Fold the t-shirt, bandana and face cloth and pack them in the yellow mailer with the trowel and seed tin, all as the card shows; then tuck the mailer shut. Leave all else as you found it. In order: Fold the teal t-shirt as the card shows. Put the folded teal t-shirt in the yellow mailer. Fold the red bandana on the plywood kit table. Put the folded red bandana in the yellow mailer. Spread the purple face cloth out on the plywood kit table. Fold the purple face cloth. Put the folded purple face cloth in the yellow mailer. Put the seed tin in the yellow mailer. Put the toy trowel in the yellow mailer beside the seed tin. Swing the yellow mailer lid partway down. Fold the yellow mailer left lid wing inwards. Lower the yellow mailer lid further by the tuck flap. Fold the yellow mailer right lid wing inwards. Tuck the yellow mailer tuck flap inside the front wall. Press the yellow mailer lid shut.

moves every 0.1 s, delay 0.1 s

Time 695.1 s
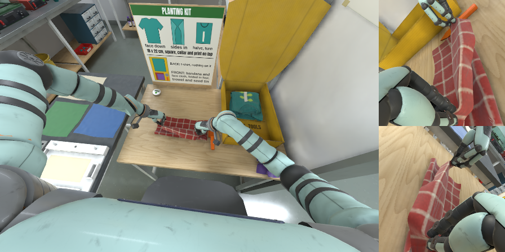C558 R513648334499600506412496547000t513534605i519543606m503543605e585608270 L461647350502600505403504474000t512468605i518457606m504459605e407544316 E507555

R503506507500499500500 L502507509501501501500
R503508510501498500500 L502508510501502501500
R503508511501498499500 L501509511501502500500
R503508511 L501509510
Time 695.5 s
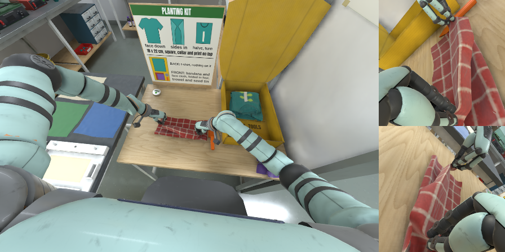C558 R513651337498600506411496546000t513534605i519543606m503543605e584607271 L461650354502600505403503477000t512468605i518457606m504459605e411547317 E507555

R502507510 L502507509
R502506508 L502505508
R503506507 L501505507
R503505507 L501505506
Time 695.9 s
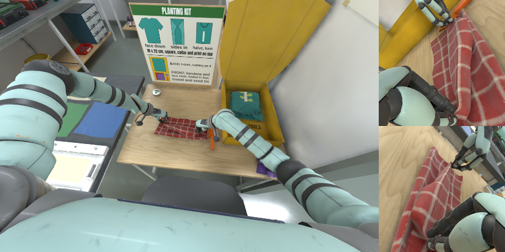C558 R514654341499600506411497545000t513534605i519543606m503543605e582606274 L462654358502600506403504478000t512468605i518457606m504459605e415551319 E507555

R502504507 L501505505
R502504506 L501504505
R502503504 L501503505
R502502503 L500501503
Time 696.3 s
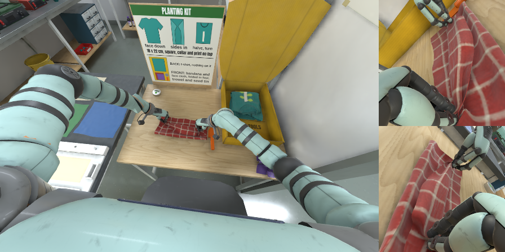C558 R515657345499600506411496545000t513534605i519543606m503543605e580606276 L463657361502600506403504478000t512468605i518457606m504459605e418554320 E507555

L500500500
L500499499
hold
hold
Rt501511496i498492497 Lt501488496m500502499
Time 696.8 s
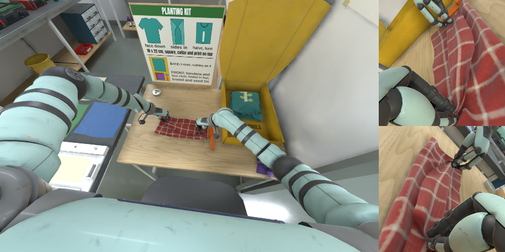C558 R515658347499600506411496545000t513534605i519543606m503543605e579605276 L463658362502600506403504478000t512468605i518457606m504459605e419555320 E507555

Rt501504498i498499499m501503500 Lt501495498i500502499m500497500
Rt500493499i499509500m500511500 Lt500505499i500491500m499488501
Rt500487500i499514500m500512500 Lt500511499i500486500m500488500
Rt500486500i499514499m500513500 Lt500512499i499489498m500487500
Rt500491500i499508499m500507500 Lt500508500i500490499
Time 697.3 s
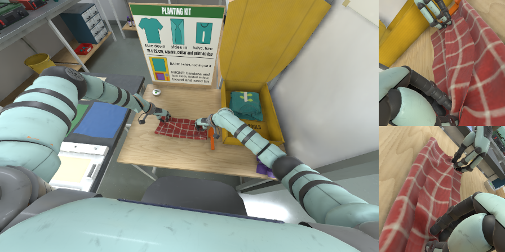C558 R515658346499600506411497545014t513526604i518553606m503553605e579605276 L463658362502600506403503478013t513474604i518448606m504449605e419555320 E507555

Rt500497500 Li500496500
hold
Ri500499500
R500498499
hold
R500497499 L500497499
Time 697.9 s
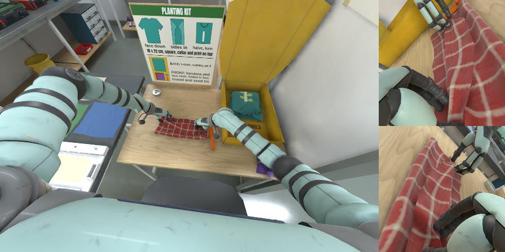C558 R515658346499600506411497545024t513521604i517557605m503558605e579605276 L463658362502600506403503478024t513479604i518442605m504442605e419555320 E507555

R500496499 L500496499
R501496499 L500495499500499500500
R501494498500501500500 L500494498500498500500
R501491497500503501500 L500491497500498500500
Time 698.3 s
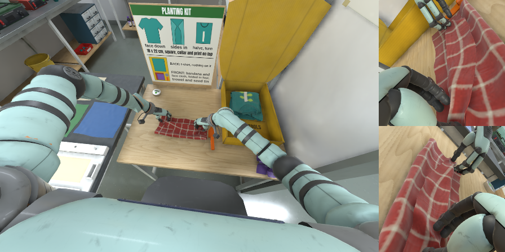C558 R515657346499600506411497546024t513521604i517557605m503558605e579605276 L462657362502600506403503477024t513479604i518442605m504442605e418554320 E507555

R502488497499503501500 L498488497499497500500
R502487497499503500500 L498486497499497500500
R501487496500503500500 L498486497499498500500
R501488497 L498488498500498500500
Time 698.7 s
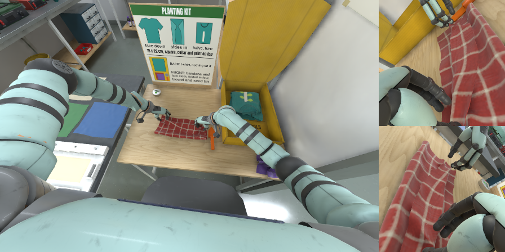C558 R515652345499600505413496550024t513521604i517557605m503558605e581605276 L462652361502600505404503473024t513479604i518442605m504442605e416550319 E507555

R501491498500501500500 L499491498
R501495498
hold
hold
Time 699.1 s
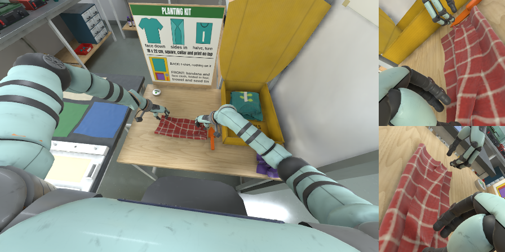C558 R516650345499600505414496551024t513521604i517557605m503558605e583605275 L461649361502600505404503471024t513479604i518442605m504442605e414547319 E507555

L500498498
R500498499
hold
R499498499
R499498499
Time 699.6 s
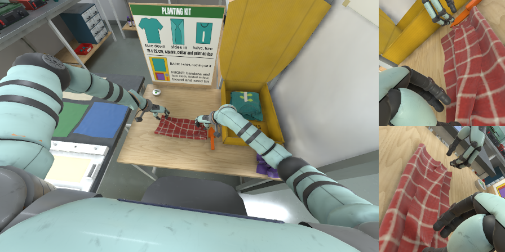C558 R516649345499600505414496551024t513521604i517557605m503558605e583605275 L461649361502600505404503471024t513479604i518442605m504442605e414547319 E507555

hold
hold
R499498497499498500500t500495500i500505500m500504500 L502499497499502500500t500504500i500496500m500496500
R497499495499496500500t500490500i500511500m500510500 L503499494499506500500t500508500i500492500m500492500
R495500494499494500500t500485500i500515500m500515500 L505499491499509501500t500507500
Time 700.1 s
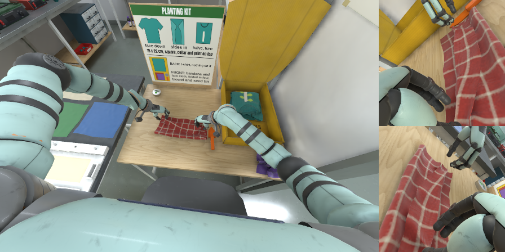C558 R515649344499600505413497550026t513520604i517558605m503559605e582605276 L461649361502600504404503473026t513480604i518442605m504442605e415547319 E507555

R493500492499492500500t500483500i500517500m500517500 L506500490499510501500
R493501491499491500500t500486500i500513500m500513500 L506501489499512501500
R492503492498490499500t500491500 L506503488499514501500e509505503
R491504492498489499500 L506504488499515501500e508508502
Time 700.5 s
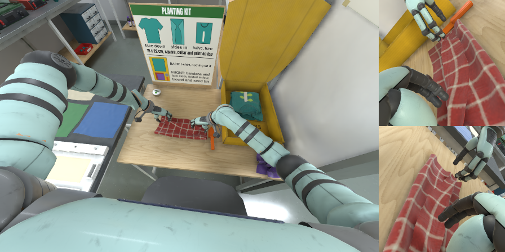C558 R512650341499600503408498540062t513502605i517577605m503577605e582604277 L463650357501600503401502488039t513487604i518435605m504435605e418546321 E507555

R491504492498489499500 L506505488498515501500e509509502
R491506493499490500500 L505506488499514501500e507510501
R491508494500491500500 L505508488500513501500e505513501
R493509495500493500500 L504508491500511500500
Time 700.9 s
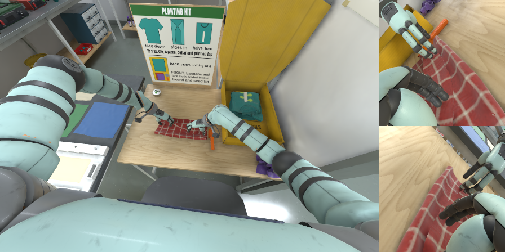C558 R508653338500600500403500524070t512498604i517580605m503580605e578603280 L466653351500600501401500511040t513487604i518435605m504434605e421550321 E507555

R496510496500494500500 L503510493500509500500
R498510498 L502510495500506500500
R500508499500499500500 L501509498500503500500
R501504499 L500505498
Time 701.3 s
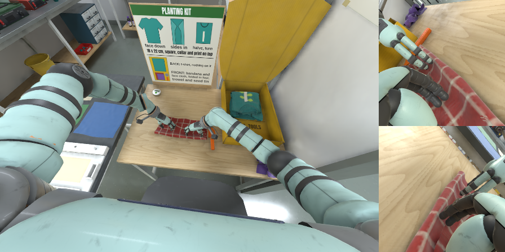C558 R506658337500600500401500516070t512498604i517580605m503580605e575604280 L467658349500600500403500525040t513487604i518435605m504434605e423555321 E507555

hold
R500499499
hold
hold
R501498501 L501498501
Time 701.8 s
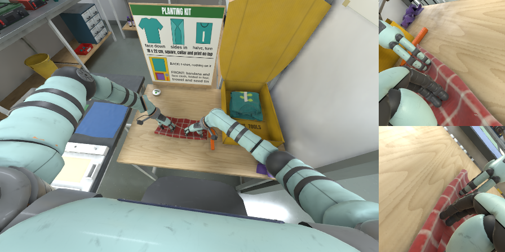C558 R506660337500600500401500515070t512498604i517580605m503580605e574604280 L467660349500600500403500526040t513487604i518435605m504434605e424557321 E507555

R501499503 L501498504
R501499505 L501499505e501507499
R501498506 L501499506e501508499
R501498507 L501499507e505507500
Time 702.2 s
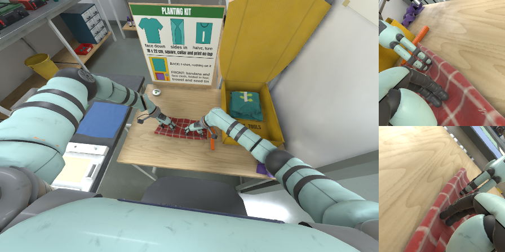C558 R506660339500600500401500515070t512498604i517580605m503580605e573603281 L467660350500600500403500526040t513487604i518435605m504434605e424558321 E507555

R501498508 L502498508e507507500
R502498508 L502498508
R502498508 L502498507
R502497508 L501498507
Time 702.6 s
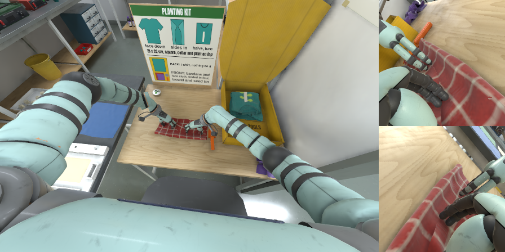C558 R506660342500600500401500515070t513498604i517580605m503580605e571602283 L468660354500600500403500526040t513487604i518435605m504434605e426560321 E507555

R501496507 L501497507
R501497504 L501497505
R501497503 L501497503
hold
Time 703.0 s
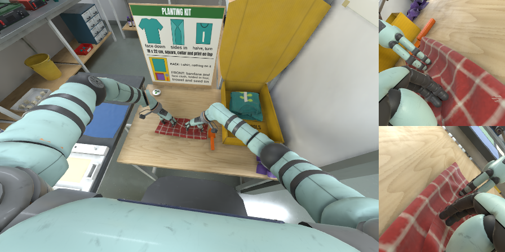C558 R507659346500600500401500515070t513498604i517580605m503580605e569600286 L468660357500600500403500526040t513487604i518435605m504434605e428562321 E507555

hold
hold
R501497499t500506500i500493500m500494500 L500497499t500499500i500501500
R501495499500501500500t500511500i500488500m500489500 L500495499t500495500i500503500m500501500
R500494499500502500500t500512500i500487500m500488500 L500494499500499500500t501491499i500506499m500503499
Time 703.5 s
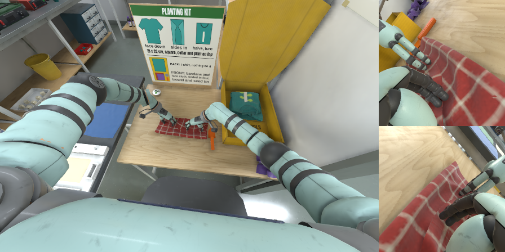C558 R507659347500600500401500515067t513499605i517578605m503579605e569600286 L468659358500600500403500526040t513487604i518435605m504435605e429562321 E507555

R500494499t500511500i500488500m500488500 L500494499500498500500t501489499i500507499m500504500
R501494499500502500500t500510500i500495500m500495500 L500493499500498500500t500491499i500506499m500504500
R501494499t500503500i500496500m500495500 L500494499500498500500t499504501i500498501m500501501
Rt500503500m500497500
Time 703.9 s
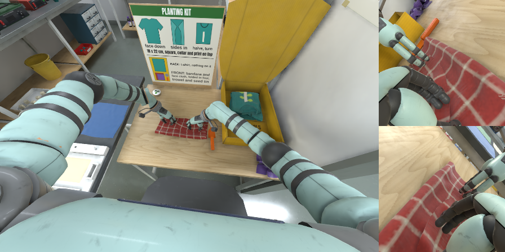C558 R507657347500600500402500518041t513511605i517564605m503566605e570599286 L468658358500600500403500524026t514478603i518441605m504438605e427559321 E507555

Rt500500499m500499500
Rt500505499i500497499m500499499 Li500499500
R501498498500501500500t500503500i500498500 L500498498500498500500t500503500i500498500m500498500
R501497498500503500500t500499500i500502500m500502500 L499496497500496500500
